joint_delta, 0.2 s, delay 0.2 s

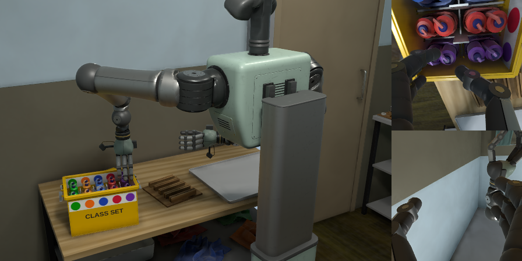R joints 31 49 -79 106 20 10 -45, 526 -13 300, 57 82 0, -82 57 0, 102, tips 0 -61 145, 23 59 147, 0 59 147, -23 59 147. L joints 96 40 -122 94 -63 3 -61, 529 270 213, -3 1 -100, 91 -42 -3, 46, tips 0 7 143, 23 -30 146, 0 -57 146, -23 -53 147. Torso joints 931. Base. Camera -918 903 963, 78 -53 -35, -56 -83 -1

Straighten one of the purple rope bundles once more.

R500500500499500501501501t500500500i500500500m500500500r500501500 L490478495468491525480501t500500500i500501500m500500500r500499500 B500500500
